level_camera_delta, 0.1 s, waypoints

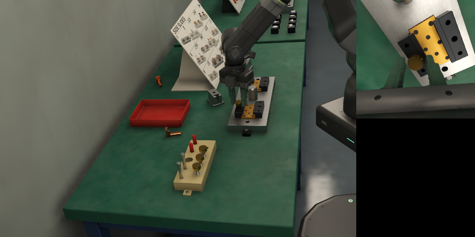R 96 757 1347, 0 100 0, 77 0 -64, 33. Base. Camera 830, -8 51 86, 99 15 0

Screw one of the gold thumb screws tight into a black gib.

R500500500500415500500
